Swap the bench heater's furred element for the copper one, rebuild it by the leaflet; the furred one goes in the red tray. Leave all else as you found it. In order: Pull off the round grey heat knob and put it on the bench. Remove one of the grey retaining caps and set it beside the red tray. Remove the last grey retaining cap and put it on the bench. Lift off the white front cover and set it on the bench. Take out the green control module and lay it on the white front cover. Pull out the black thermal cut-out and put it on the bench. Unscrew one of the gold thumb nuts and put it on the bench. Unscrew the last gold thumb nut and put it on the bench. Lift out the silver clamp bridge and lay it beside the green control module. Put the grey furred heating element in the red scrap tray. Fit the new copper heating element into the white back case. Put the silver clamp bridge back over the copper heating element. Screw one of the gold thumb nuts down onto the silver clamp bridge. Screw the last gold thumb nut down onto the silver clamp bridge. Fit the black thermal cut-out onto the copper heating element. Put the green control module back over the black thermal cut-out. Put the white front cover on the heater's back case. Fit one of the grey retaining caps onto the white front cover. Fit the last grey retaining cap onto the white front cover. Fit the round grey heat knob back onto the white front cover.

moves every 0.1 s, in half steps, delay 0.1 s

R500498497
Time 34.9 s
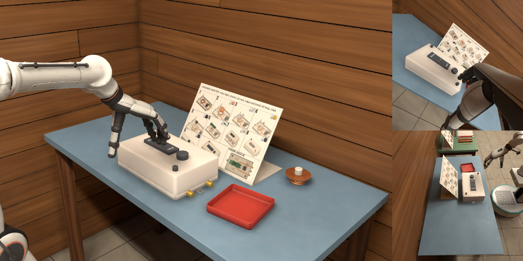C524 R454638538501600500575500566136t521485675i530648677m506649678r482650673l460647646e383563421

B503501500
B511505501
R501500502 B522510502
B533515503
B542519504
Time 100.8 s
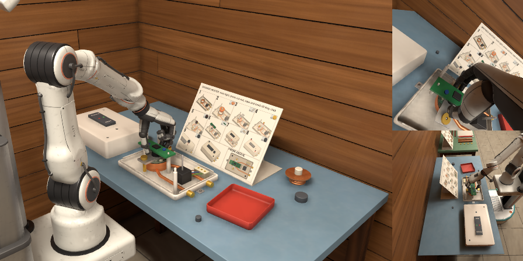C524 R464673604500600500572500569053t522529676i533602678m509604678r486557594l470556585e414563489

Rt500504500i500496500m500495500
Rm500495500
Rt500504500i500501500m500495500
R501500498t500502500i500499500m500498499r500500499l500500499
Rt500507498i500497499m500497498r500500496l500500497
Rt501512498i499494499m500495498l501500496
Rr500500496l501501496
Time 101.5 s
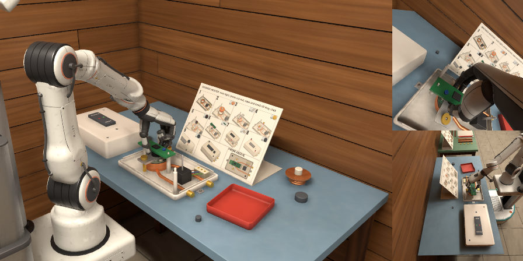C524 R464673604500600500572500569047t522532676i534600678m509600678r486557592l470556583e414563490

Rt501512498i499494499m500494498r500500496l501501496
Rm500493498r500500496
Rr500501496l501501497
Rr500501496l500501497
hold
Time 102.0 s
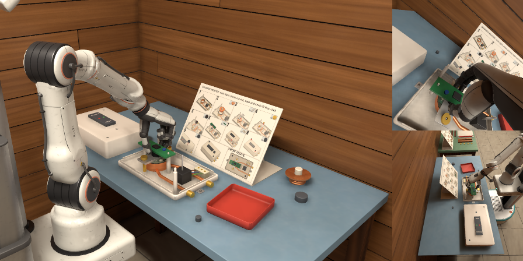C524 R464673604500600500572500569045t522533676i533599678m509599678r486558586l470557577e414563490

Rr499501496l500501497
hold
Rr499501497l500501497
hold
Rt500512498r500502498
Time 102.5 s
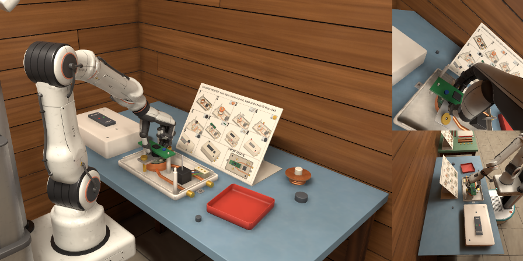C524 R464673604500600500572500569045t522533676i533599678m509599678r486559580l469559573e414563490

hold
R498500499
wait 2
R501500498
hold
R501498498
R501494498
R501488498
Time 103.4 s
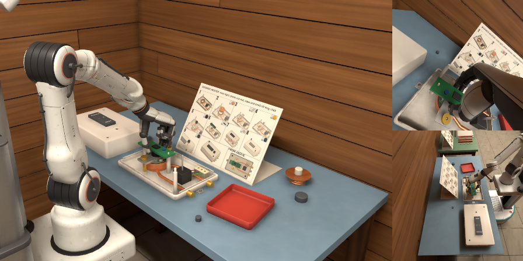C524 R464673604500600500572500569045t521533676i533599678m509599678r486560580l469559572e414563489

R500486500
R500486500
R501488498
R501486498
R501488498
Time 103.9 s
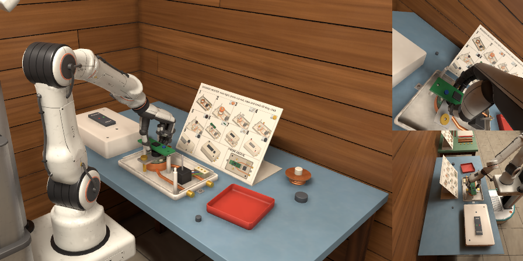C524 R464670604500600500572500569045t521533676i533599678m509599678r486560580l469559572e413563488

R498490499
hold
R501498498
hold
hold
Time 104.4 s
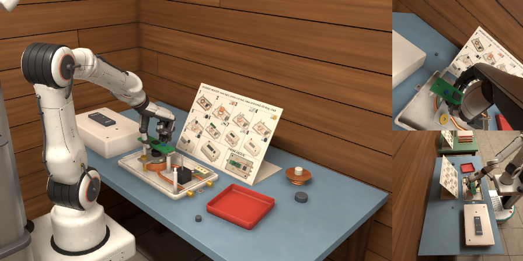C524 R464668604500600500572500569045t521533676i533599678m509599678r486560580l469559572e413563488

R498482499
R496466502
R480464520502500501500
R463472539
R450482553500500503500
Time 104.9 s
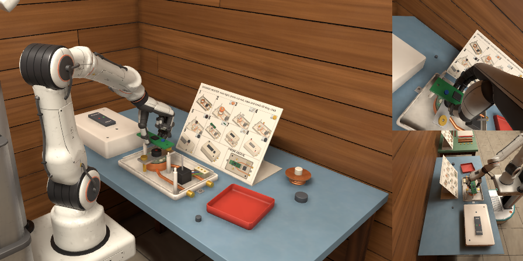C524 R461662607500600501573500569045t521533676i533599678m509599678r486560580l469559572e413563487

R443486562504500505500
R439492564
R440494562505500504500
R440496562
R440496562505500504500
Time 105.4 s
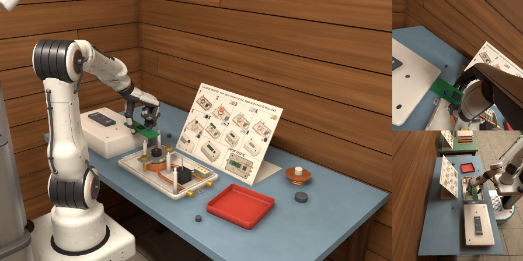C524 R445660624497600503573500568045t521533676i533599678m509599678r486560580l469559572e416563500

R439500564505500504500
R440502562504500505500
R440502562505500506500
R443502559
R446502555505500504500
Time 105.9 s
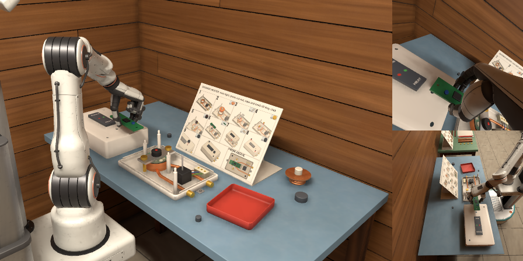C524 R428660642494600506573501568045t521533676i533599678m509599678r486560580l469559572e415565516

R450506550506500505500
R460514540t502512498i500495499m499494499r500501499
R469520531
R481522518
R491520508
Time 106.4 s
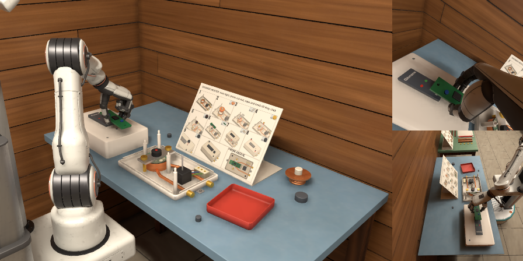C524 R416664655492599508573500568045t522533677i534599678m509599678r486561579l469559572e412568526

R499512502
R501504498
hold
hold
hold
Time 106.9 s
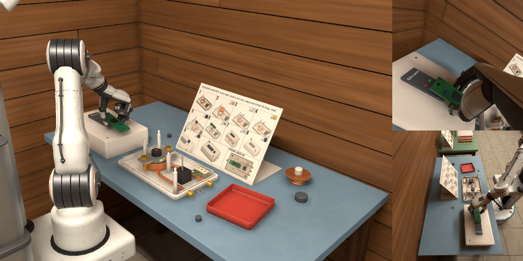C524 R415667655492599508573500568045t522533677i534599678m509599678r486561579l469559572e412568527

hold
R501498496
R502500494501502498500
R504504495
R502508497500500497500t500512497
R500508497
R500508497
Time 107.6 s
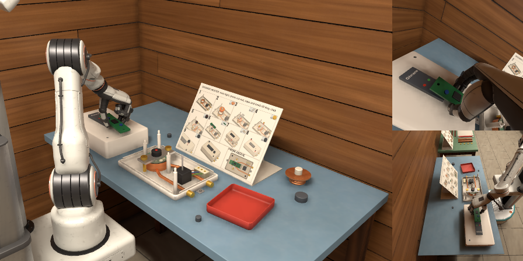C524 R416669655494599509574499567045t522533676i534599678m509599678r486561579l469559572e412568528

R501508498
R501510498
R500498497
hold
hold
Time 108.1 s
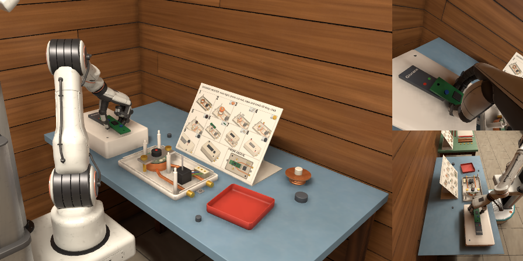C524 R415670655494599509574499567045t522533676i534599678m508599678r486561579l469559572e412568528

hold
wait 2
Rt500509499i500496500m500496499
Rt500503500i500499500m500498500
Rt500499500i500501500m500501500
Rt500499500m500502500
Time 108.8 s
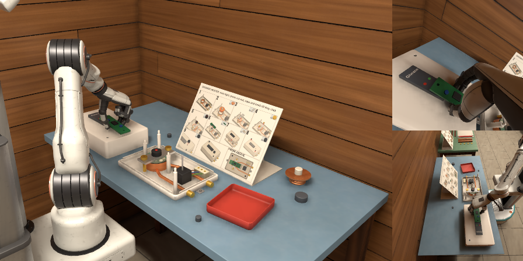C524 R415670655494599509574499567047t522531676i534600678m509599678r486561579l469559572e412568528

Rt500499500i500502500m500503500
Rt500498500i500503500m500503500
Rt500494500i500506500m500508500r500499502l500499502
Ri500506500m500509500l501496504
Rt500497500m500509500r500497509l501497507
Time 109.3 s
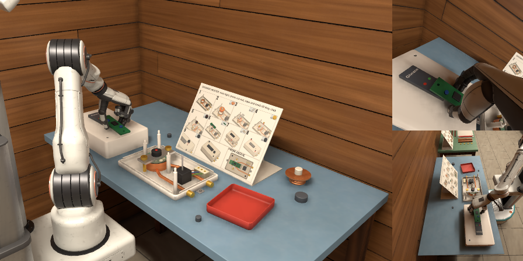C524 R415670655494599509574499567060t522526676i534606678m509607678r486560581l469557574e412568528

Rt500499500r500498506l501499505
Rl501500504
Rr500500503l501500502
R501496498m501500500l500500502
Rm501499500r500500503l500500503
R500492497m500497500r500500503
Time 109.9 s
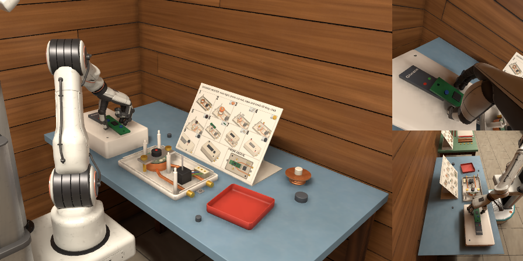C524 R415670655494599509574499567064t522525676i534608678m509612678r486558589l469556581e412568528

R500482497r500500503l501500503
R501470498r500500503
R501456498m500499500
R500446497
R500462497
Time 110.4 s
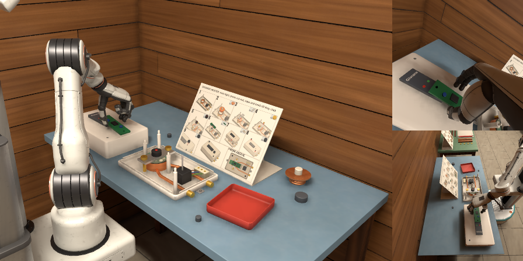C524 R416662655494599509574499567062t522525676i534608678m509609678r486558593l470556584e412567525

hold
hold
hold
Ri500501500
Rt500496501i499507501m499494497
Rt499484502i495520502m498472482
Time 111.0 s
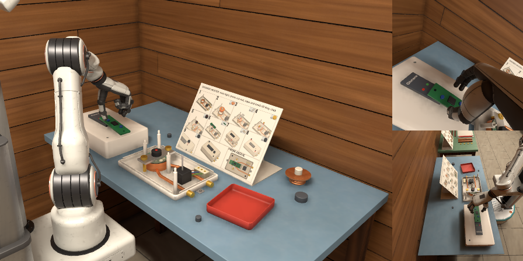C524 R415659655494599508574499567063t521524677i534610678m509607677r486558593l470556584e412567525

Rt500470501i491531500m498461459
Rt500468498i491527498m501463441
Rt501476496i493520496m501482450
Rt500488497m501494472
Ri498505499m501499489
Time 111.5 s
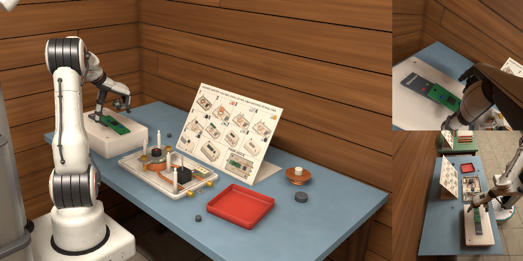C524 R415659655494599508574499567097t521486675i522647676m508562609r486558593l470556584e412567525

Rt500498500
hold
hold
hold
R507498490500502500500t500505502i500489502
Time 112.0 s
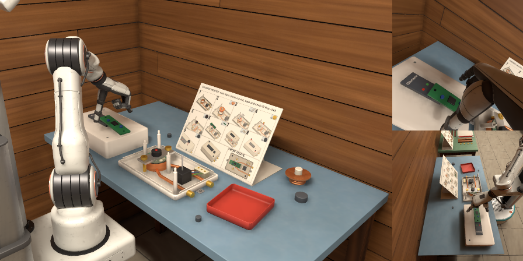C524 R415659655494599508574499567100t521484675i522648676m509561606r486558593l470556584e412567525

R516498482500506500500t500510502i500483502
R522496474500510500500t500511501i500484501
R527496471497512500500t500512500i500489500
R532496464497514500500t500510500i500489500
R537496461497516498500t500511500i500488500
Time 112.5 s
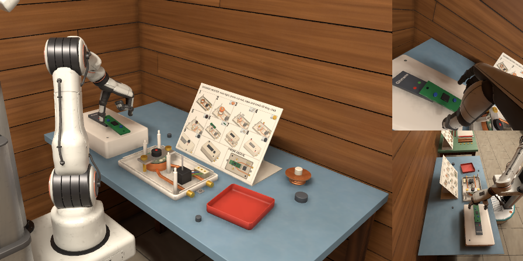C524 R422659648494599508580500560072t522500677i522626678m509561606r486558593l470556584e413566520

R541496453497518498500t500511500i500489500
R542494454497520498500t500510500i500489495
R543496453496520499500t500510500i500488488
R543496453496520499500t500510500i501488481
R545496451496520499500t500510496i500496491
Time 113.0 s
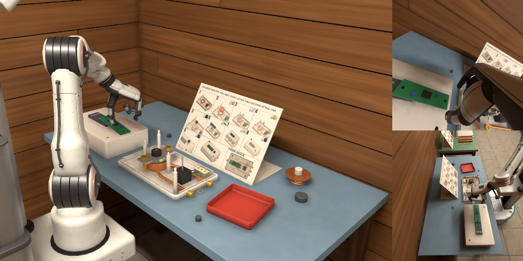C524 R433658636496600507590501545046t522516677i522604666m509561606r486558593l470556584e415564513

R545494451497520498500t500509490i501497491
R545496451494520498500t501510482
R543496453494520498500t501509490i500499500
R543498453495522496500t500504502i501496498m500500497r500500498l500500498
R545500451495524496500t499499500i500500499m500501500r500499500l500500501
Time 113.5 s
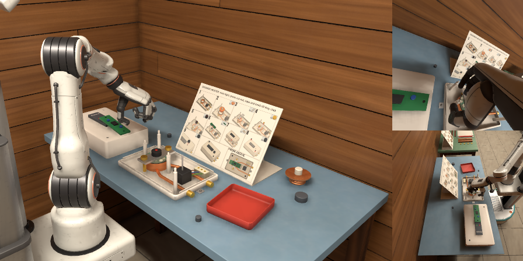C524 R446657623498600505597500526029t523531664i523601659m509561605r486558593l470556584e416563507

R545502451496522499500t500500494i500501500l500500501
R545504454496518499500t500500492i499502500
R543506453496516499500t501501494
R541512456496516499500i500500499
R537518458496518499500t500501498
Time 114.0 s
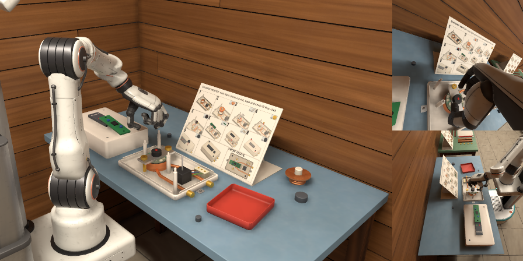C524 R458659610499600502600501509030t523531657i523601657m509562606r486557593l470556585e417563503

R533524463497518498500t500500499
R526530472497514498500
R519534479498508499500
R512534487498504499500
R507532490
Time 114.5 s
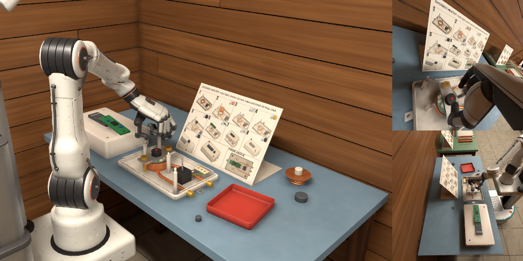C524 R464668604499600500600501498030t523531656i523602657m509562606r486557593l470556585e417563505

R503528492
R502524494
R501518498
R501514498
R500506497
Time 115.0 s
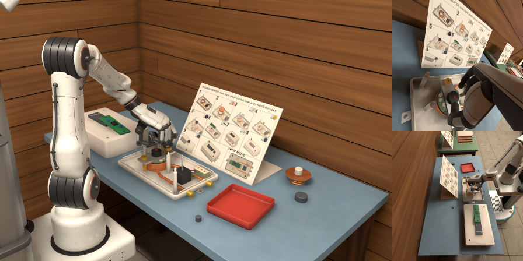C524 R465674603500600500600500498030t523531656i523602657m509562606r486557593l470556585e418563507

hold
hold
hold
R501500498
R502502501
R502504501
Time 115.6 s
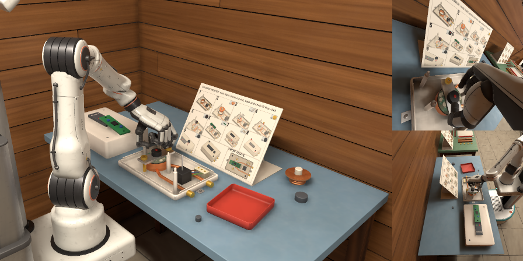C524 R465675603500600500600500498030t523531656i523602657m509562606r486557593l470556585e418563508

R500506500
R501508498
R501510498
R500510497
R500508497
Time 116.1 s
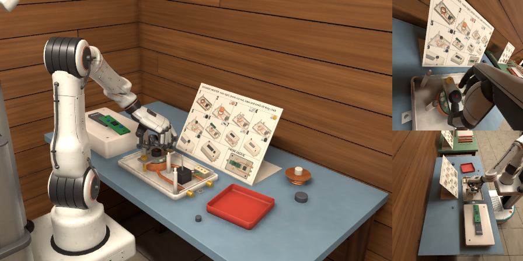C524 R465677603500600500600500498030t523531656i523602657m509562606r486557593l470556585e418563509

R500510497
R501510498
R501510498
R500510497
R500510497
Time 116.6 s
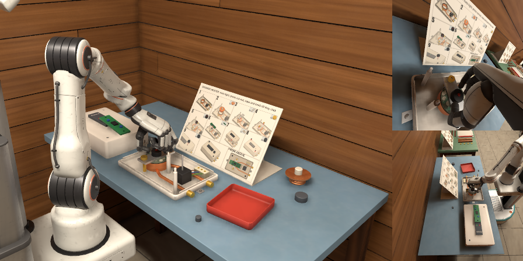C524 R464681603500600500600500498030t523531656i523602657m509562606r486557593l470556585e418564511

R501508498
R501508498
R500498497
hold
hold
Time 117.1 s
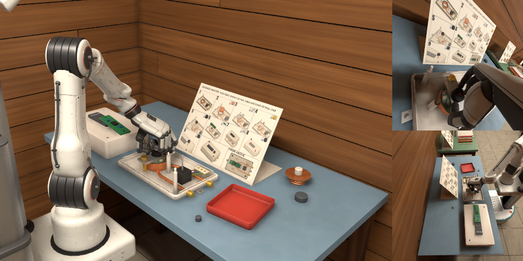C524 R464681603500600500600500498030t523531656i523602657m509562606r486557593l470556585e418564511

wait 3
Rt500503499i500497499
Rt501505499i501495499
R501500498
Ri501495500
Rt500505500i500495500
Ri500495500
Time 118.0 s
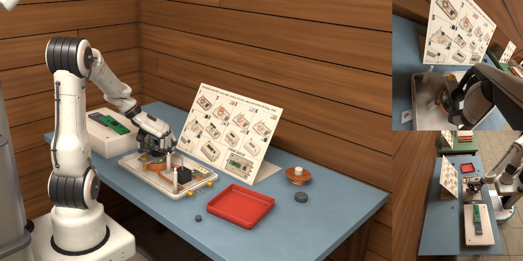C524 R465682603500600500600500498022t524536655i524596657m509562606r486557593l470556585e418564511

Rt500499500i501495500
Rt501507497i502492497m500499498r499501499l500500498
Rt502516493i503484492m500499495r500500496l501500496
Rt503524490i504479488r500500496
Rt502522491m500500495r500500496l501501496
Rt502524491i504478490m500500495r500500496l501501496
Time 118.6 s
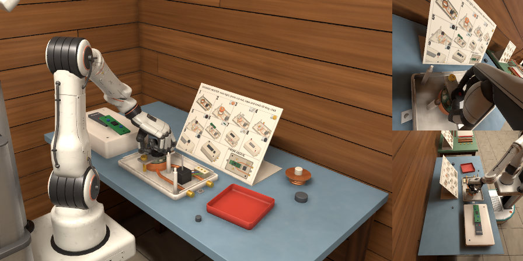C524 R465682603500600500600500498017t524538654i525592656m509561601r486557590l470556581e418564511

Rr500500496
Rm500500496r500501496l500501497
R500498500i503477489m500500496r500501496l500501497
hold
Rm500500496r499501496l500501497
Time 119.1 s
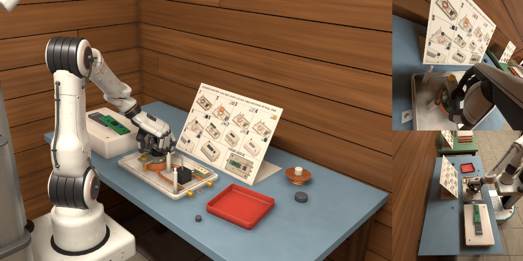C524 R464681603500600500600500498017t523539654i525593656m509562594r486558584l470558576e418564511

hold
Rm500501497r499502498l500501498
hold
R501494498m500502498r500502499l500501499
R501488498
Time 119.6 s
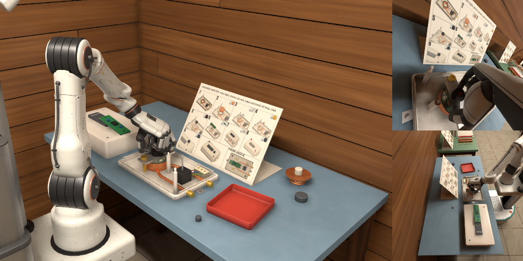C524 R464681604500600500600500498018t523539654i524593656m509563589r486560580l469559573e418564511

R501484498
R500484497
R500486497
R500486497
R501486498
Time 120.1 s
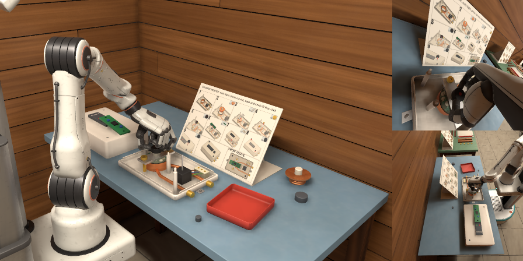C524 R464677603500600500600500498018t523539654i524593656m509564589r486560580l469560572e418563509

R501484498
R501482498
R501474498
R500458500
R500446507500498500500
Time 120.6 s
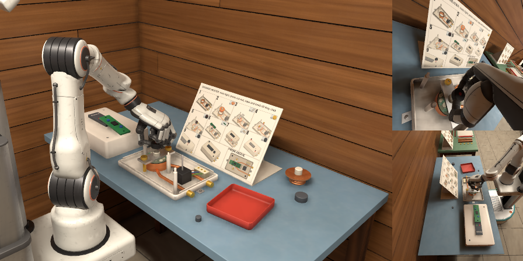C524 R464671604500600500600500498018t523539654i524593656m509564589r486560580l469560572e417563506

R493450545500486500500
R486460588500472500500
R483480615498464499500
R484494621500462500500
R482500627502460501500
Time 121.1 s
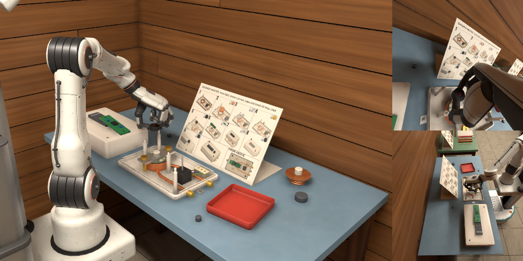C524 R461662627500600498597500523018t523539654i524593656m509564589r486560580l469560572e418565518

R480500626504458501500
R480506626504458501500
R483510622504460501500
R483518625506462502500
R483524625506462502500
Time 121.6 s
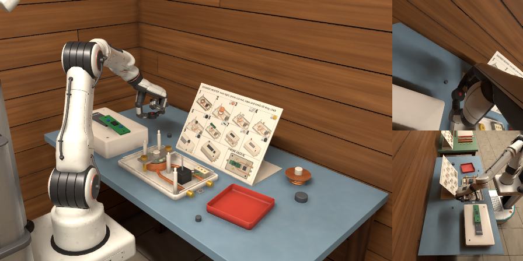C524 R455665662500600497582501558018t523539654i524593656m509564589r486560580l469560572e421574540

R483528622507462500500
R482534620507462500500
R485554602506466502500t504523491r499501499
R489572584506472502500
R493574562507480500500
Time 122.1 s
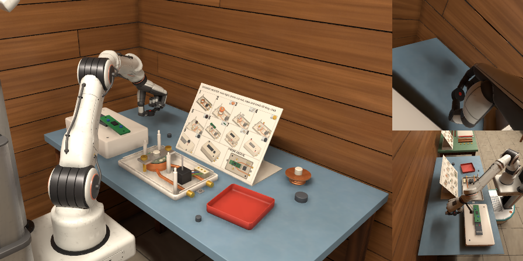C524 R450678692500600497559502581018t524539654i524592656m509564589r485561579l469560572e424593562

R495564546507484500500
R497552528506490502500
R500540513
R500518503
hold
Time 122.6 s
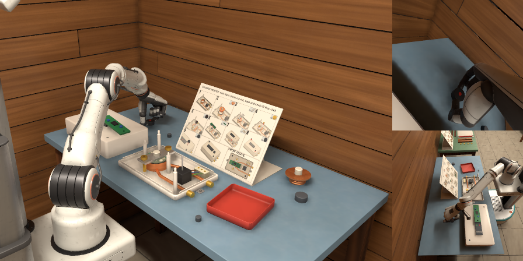C524 R449691699500600499552501585018t525539654i524592656m509564589r485561579l469560572e425601569

R500498497
hold
hold
R500500497
R500502497
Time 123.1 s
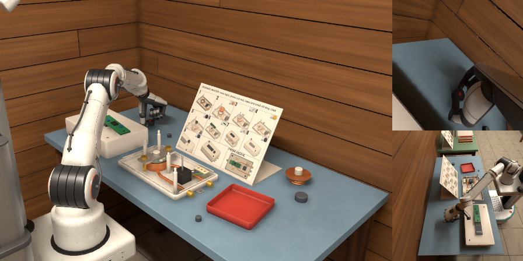C524 R449691700500600500552500585018t525539654i524592656m509564589r485561579l469560572e425601569

R500506497
R500508497
R500510497
R500510497
R500508497
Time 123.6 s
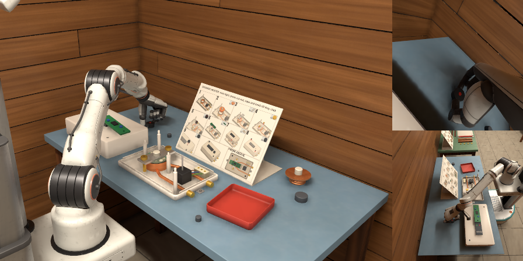C524 R449694700500600500552500585018t525539654i524592656m509564589r485561579l469560572e425602569

R500508497
R501508498
R500498497
hold
hold
hold
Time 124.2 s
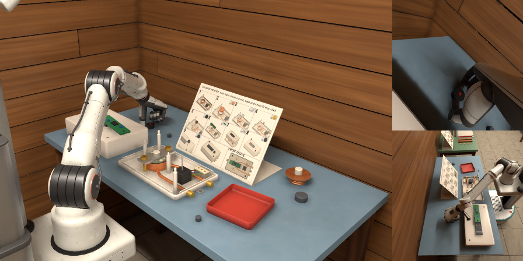C524 R449695700500600500552500585018t525539654i524592656m509564589r485561579l469560572e425602569

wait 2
Rt502520493i504480491
R500496497t500508498i501491497
Rt500499500i499500500
Ri500501500
Rt500498500i500502500
Rt500498500i500502500
Rt499496500i499505499m500500501r500500501l500500501
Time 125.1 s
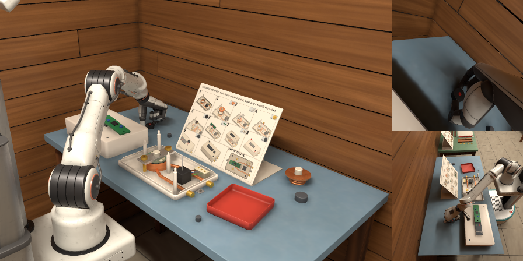C524 R449695700500600500552500585022t525536655i524595657m509564589r485561579l469560572e425602569

Rt498493503i499508500m500499507r500499502l500500504
Rt499496502i499506501m500497510r500497509l501497507
Rt499499500m500497511r500498506l502496508
Rm500500509r501496506l501497506
Rm500501506r501498505l501500502
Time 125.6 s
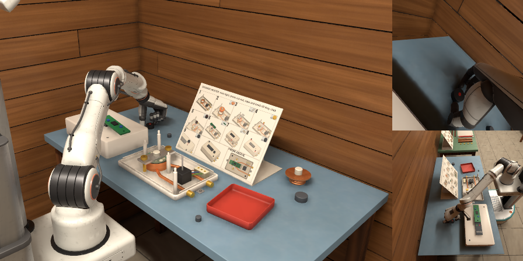C524 R449695700500600500552500585029t523531656i523602657m509561600r485558587l469556580e425602569

Rm500501504l501500503
R501498498r500500503
R501496498r499501502
R500494497r499501502l500500501
R500492497
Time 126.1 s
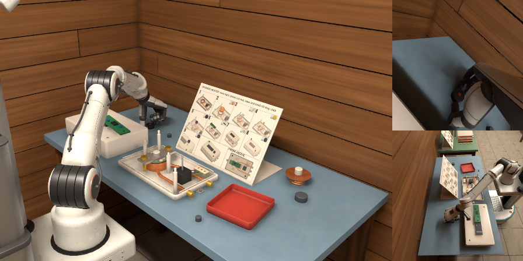C524 R449695700500600500552500585029t523531655i523602657m509562605r486556592l470556584e425602569

R500480497r500501501
R500464497
R500444497
R500428497
R500418497
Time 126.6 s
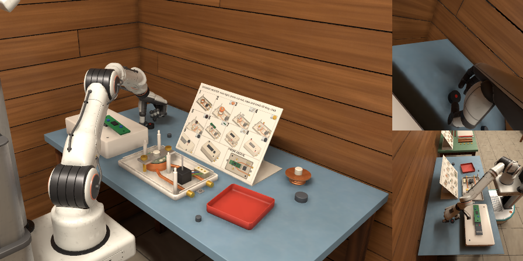C524 R449686700500600500552500585029t523531655i523602657m509562605r486557594l470556584e425599567

R500420497
R500444497
R500478497
hold
hold
